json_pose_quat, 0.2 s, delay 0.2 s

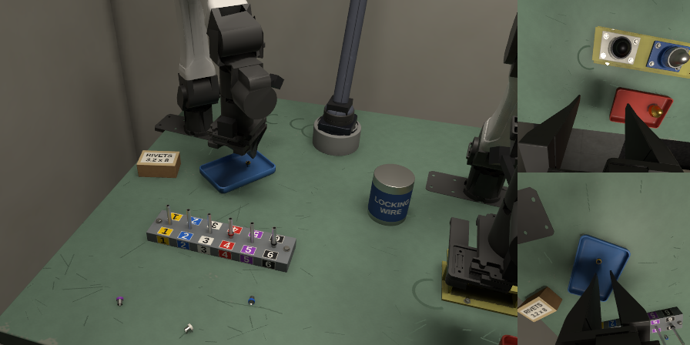R 169 -132 49, 0 0 -100, 3 100 0, 21. L 397 295 120, -4 -1 -100, -5 100 -1, 75. Camera 899 188 577, -75 -31 -59, -38 92 0
{"right": {"position": [0.169, -0.132, 0.049], "rotation": [0.001, 0.013, 1.000, -0.002], "gripper": 0.021}, "left": {"position": [0.397, 0.295, 0.120], "rotation": [0.018, 0.023, -1.000, 0.006], "gripper": 0.075}}

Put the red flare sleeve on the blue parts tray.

{"right": {"position": [0.239, -0.112, 0.076], "rotation": [0.001, 0.014, 1.000, -0.002]}}
